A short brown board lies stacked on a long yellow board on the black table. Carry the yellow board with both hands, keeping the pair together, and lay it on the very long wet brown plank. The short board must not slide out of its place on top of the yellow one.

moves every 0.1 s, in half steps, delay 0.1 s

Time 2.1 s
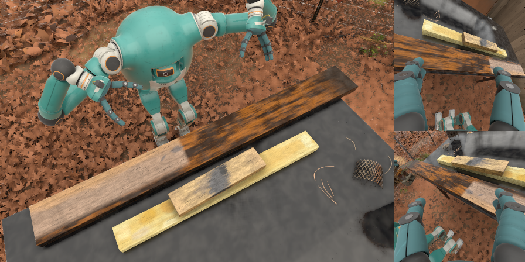C559 R436684390581555479461524411126t500425646i512574647m488574647e347715401 L555687452502556417415457469126t500575645i512426647m488426647e583712540

hold
R498500492 L506500495
R495500478503502501500 L512502485502502499500
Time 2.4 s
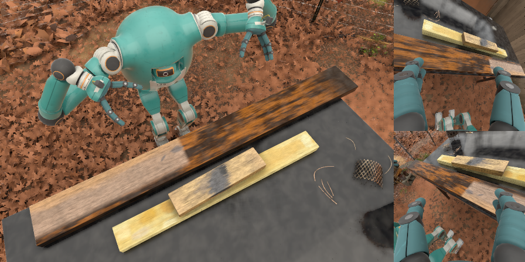C559 R436684390581555479461524411126t500425646i512574647m488574647e347715401 L556687452502556417415457469126t500575645i512426647m488426647e583712540

R490504458 L522506473503504501500
R487508444504504503500 L533508463503504501500
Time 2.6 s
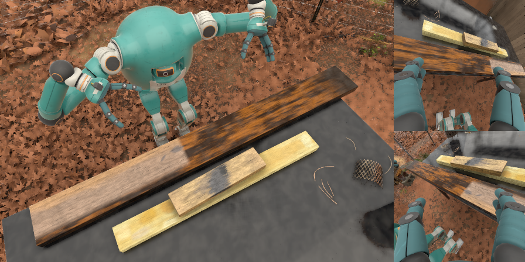C559 R435684387581555479460525412126t500425646i512574647m488574647e347715401 L557688450501557418415458469126t500575645i512426647m488426647e583711540

R483516428506506504500 L543514453504506500500
R479524414508508503500 L553522446505508502500
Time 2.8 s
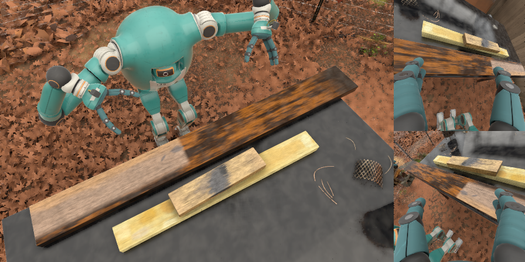C559 R434685380580556479458526413126t500425646i512574647m488574647e347716401 L561689446500558418414458470126t500575645i512426647m488426647e583710539

R477532406508508503500 L557530440505508502500
R477534406508508503500 L557536440504508500500
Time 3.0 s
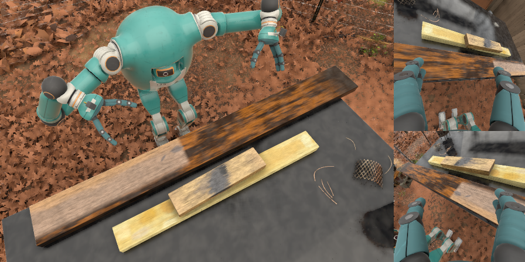C559 R431689370579558478456528415126t500425646i512574647m488574647e348717402 L567692439496560420414457472126t500575645i512426647m488426647e584709539

R478538408506508504500 L555538441504508500500
R479540410506508504500 L553538441504508500500
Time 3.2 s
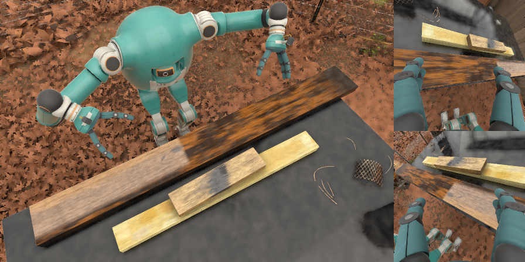C559 R428693360577559478453531417126t500425646i512574647m488574647e348718401 L574696433494561421413458474126t500575645i512426647m488426647e584707537

R481542411506508504500 L553540441504508500500
R483546410506510504500 L553542441505508502500
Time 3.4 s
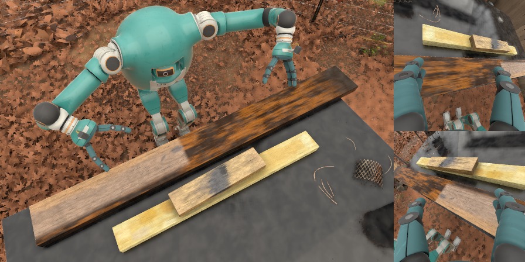C559 R426697350576561478451532419126t500425646i512574647m488574647e349718401 L579700426491563423412458476126t500575645i512426647m488426647e585704535

R486548411508510503500 L551542442505508502500e509502444
R489548412508508503500 L551540441504508500500
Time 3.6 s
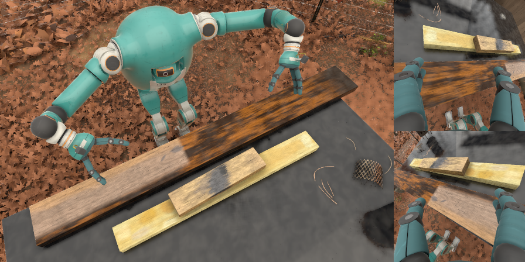C559 R424702340574563477448534422126t500425646i512574647m488574647e350718399 L585705420488565425412458478126t500575645i512426647m488426647e586702531

R492548410506508504500 L548544440504508500500
R495550411507508505500e546494467 L548546440505506502500
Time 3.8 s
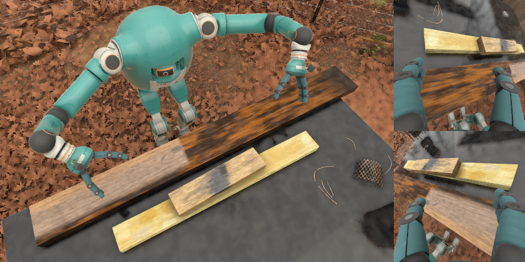C559 R423708330573564477445536424126t500425646i512574647m488574647e353717397 L591709413486566426411459480126t500575645i512426647m488426647e587704524

R499550411506508504500e557494462 L547544438505506502500
R506550410506508504500 L547544438506508499500
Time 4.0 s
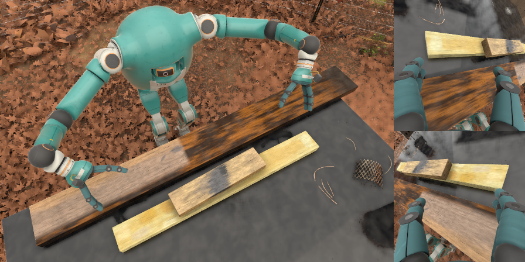C559 R422713320572566477443537427126t500425646i512574647m488574647e358716393 L596714407483568428411458482126t500575645i512426647m488426647e587707515

R511546416506508504500 L541540443506508499500
R516536429505508502500 L531534451504506500500
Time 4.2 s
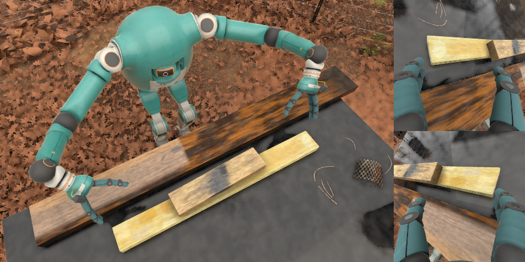C559 R422719310570567477440539430126t500425646i512574647m488574647e365715389 L601719400481570431410459484126t500575645i512426647m488426647e586709506

R517526446504506503500 L523526461503504501500
R517518462502504504500 L519518472502502499500
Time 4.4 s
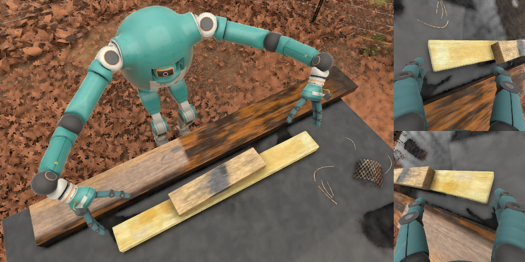C559 R424723303569568477439540432126t500425646i512574647m488574647e373712386 L604723395478570432410459485126t500575645i512426647m488426647e585710497

R511512478501504502500 L511510483
R504504491
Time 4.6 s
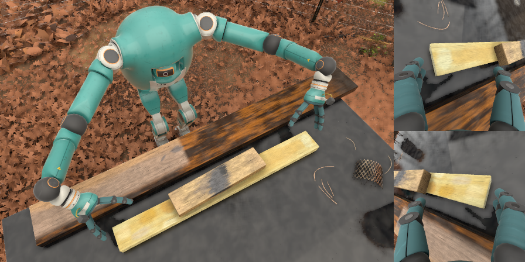C559 R425725299568569477437540433126t500425646i512574647m488574647e378709383 L606724392478571433410459486126t500575645i512426647m488426647e583710492

hold
L500500500500500500500
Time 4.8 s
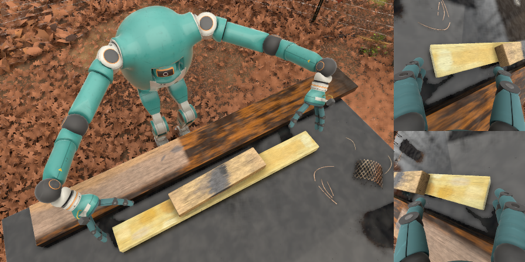C559 R426725299568569477437540434126t500425646i512574647m488574647e379709383 L606725392478571433410459486126t500575645i512426647m488426647e583709491

hold
L500500500
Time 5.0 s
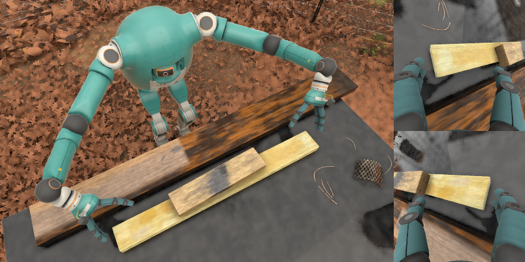C559 R426725299568569477437540434126t500425646i512574647m488574647e379709383 L606725392478571433410459486126t500575645i512426647m488426647e583709491

hold
R499508498 L502510499
R496524493 L504526494
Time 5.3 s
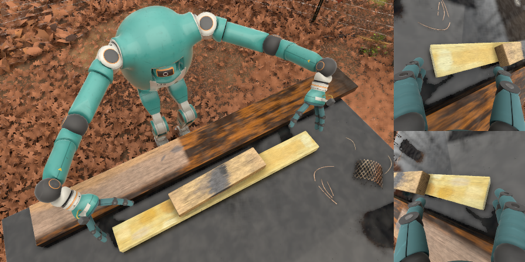C559 R425725299568569476437540434126t500425646i512574647m488574647e379709383 L606725392478571433410459486126t500575645i512426647m488426647e583709491

R500538491 L501540488
R510546493 L496546484
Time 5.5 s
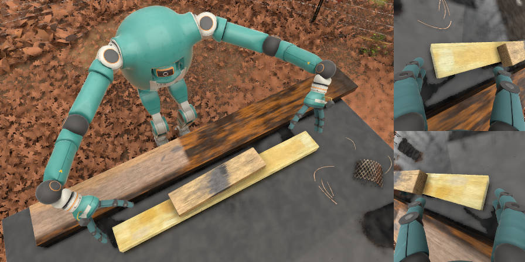C559 R425728298568569476437540434126t500425646i512574647m488574647e380709383 L606728391478571433410459486126t500575645i512426647m488426647e583711491

R521544498 L491544482
R527534504 L484532481
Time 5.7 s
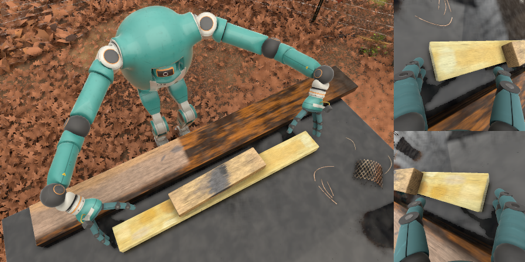C559 R427733297568569477437540434126t500425646i512574647m488574647e380711383 L606733389478571433410459486126t500575645i512426647m488426647e582713490

R532518510 L471520479
R541508519 L461508477
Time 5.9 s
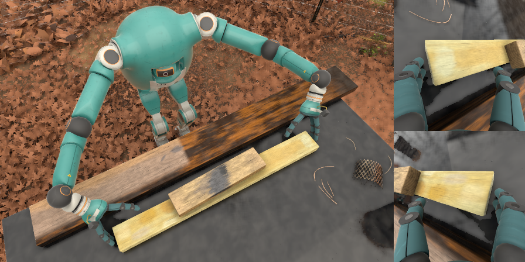C559 R430736298568569476437540434126t500425646i512574647m488574647e381714383 L603737387478571433410459486126t500575645i512426647m488426647e582715489

R546502524 L454502476
R552502527i500495502 L447502471i500505502m500505502
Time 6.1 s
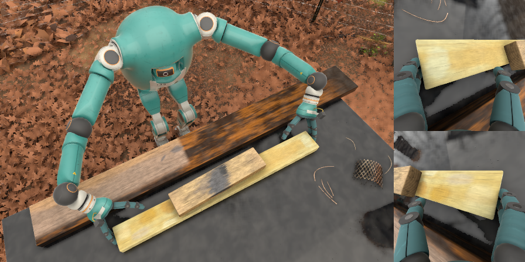C559 R433737299567570475436539434126t500425646i512581643m488581643e380717384 L600737385480571433410460485126t500575645i512419643m488419643e581716489

R551504526i500488506m500488506e511524503 L450502472i500512505m500512505
R544502520i500479510m500479510 L456500475i500520510m500520510
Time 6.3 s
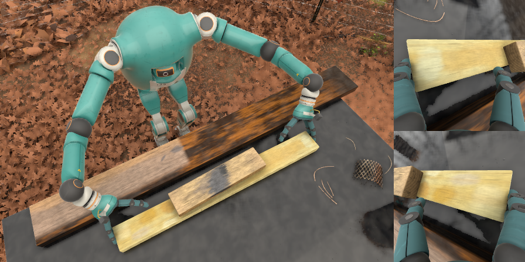C559 R436737301566571474434537435126t500425646i512592637m488592637e379719385 L597737383482572433409462483126t500575645i512409637m488408637e581716489

R540500518i500472513m500472514 L458500479i500527513m500528514
R541500519i500467515m500466516 L458498479i500532515m500531515
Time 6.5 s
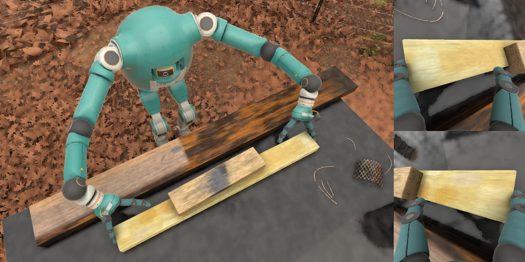C559 R437737301565571473433536435126t500425645i512594635m488595635e379720385 L597737382483573434409462482126t500575645i512406635m488405634e581716488

R541498519i500462516m500461517 L458496479i500538517m500536517
R539496518i500457517m500456518 L458494479i500542517m500540517
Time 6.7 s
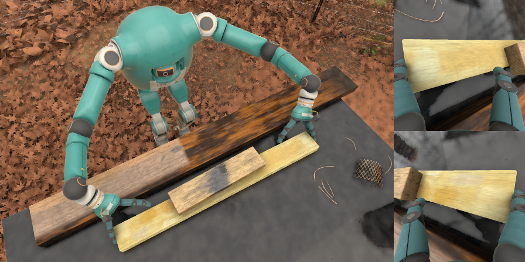C559 R438737301565571473433536435126t500425645i512595635m488595635e379720385 L597738382483573434409463482126t500575645i512405635m488405634e581716488

R536490518i500453517m500452518 L461488482i500547518m500543518
R531482513i500449517m500449518 L465480484i500551518m500547518
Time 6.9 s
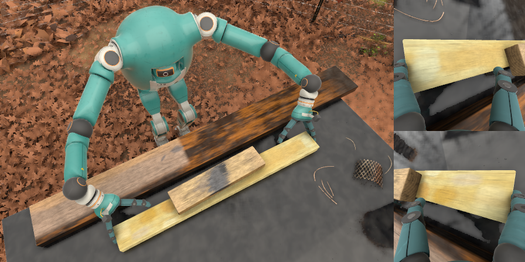C559 R437737301564572473433536435126t500425645i512593636m488593636e379720385 L597738382483573434409463482126t500575645i512407636m488406635e581716488

R529468512504492491500i500446517m500446518 L468466485496508509500i500554517m500550518
R529452512505490493500i500444515m500444516 L469452484498510510500i500556516m500554517
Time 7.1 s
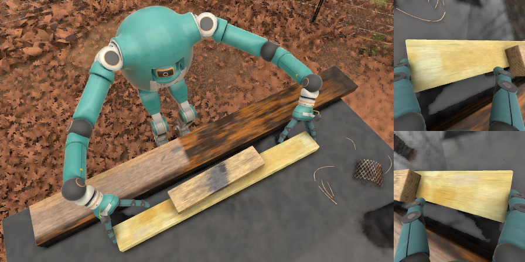C559 R436737301564572473432537436126t500425645i512589639m488589638e379719385 L598737383483574435409462481126t500575645i512410639m488410638e581715488

R529436512506490495500i500443514m500443515 L468436485498510510500i500557514m500555515
R531428516506488495500i500443512m500445513 L464426487498510510500i500558512m500555513
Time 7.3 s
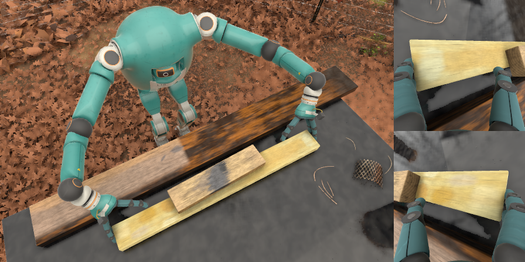C559 R435733300563573475432538438126t500425645i512584642m488585642e380716384 L599733383482575436410461480126t500575645i512415641m488414641e581713487

R532430519505488493500m500446511 L462428488498510510500m500554512
R533438521505488493500m500447510 L460436487497512508500m500553511
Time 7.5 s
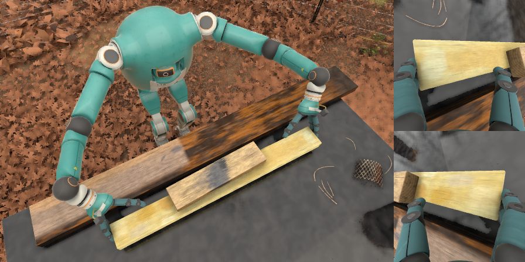C559 R434727300562575477431539439126t500425646i512581644m488581644e382711383 L600727384481576438411460478126t500575646i512418643m488418643e581709485

R533454521m500448509 L457454486m500553510
L457468482m500552509
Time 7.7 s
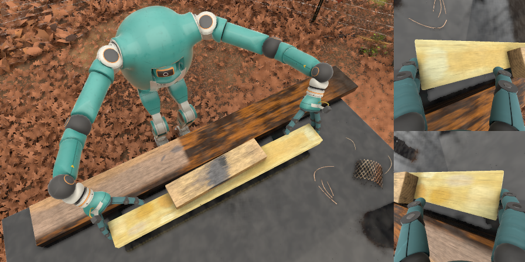C559 R433723300561576478430539440126t500425646i512579644m488580644e383707382 L600723385481577439411460477126t500575646i512420644m488420644e581706484

Ri500449508
Rm500449508 Lm500551508
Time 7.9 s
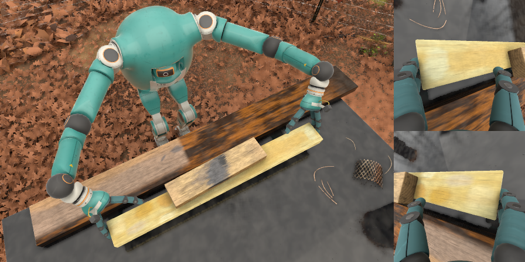C559 R433722301561576478430539440126t500425646i512579645m488579645e383706382 L600723385481578440411460477126t500575646i512421645m488421645e581705484

hold
hold
R538480521502488490500 L457478486494512510500
